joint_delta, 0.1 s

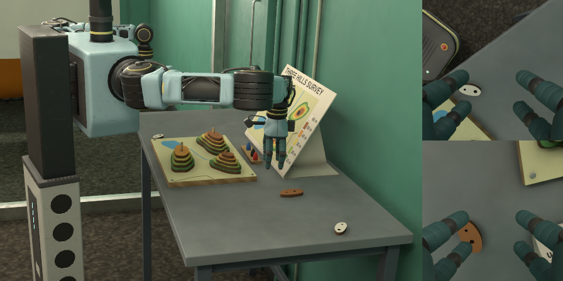R joints 99 52 -108 102 93 -78 -13, 478 -230 910, 0 1 -100, 48 88 1, 46, tips 18 -31 131, 19 31 131, -19 31 131, -19 -30 131. L joints 79 99 -77 126 93 -91 -115, 342 401 966, 0 0 -100, 78 63 0, 46, tips 19 31 131, 19 -31 131, -19 -31 131, -19 30 131. Torso joints 684. Base. Camera -436 -1490 1521, 46 82 -34, 88 -48 3

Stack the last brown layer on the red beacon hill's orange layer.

R469518490420490524251501t500500500i500500500m500500500 L497500497500497505500501t500500500m500500500r500501500 T503 B500500500
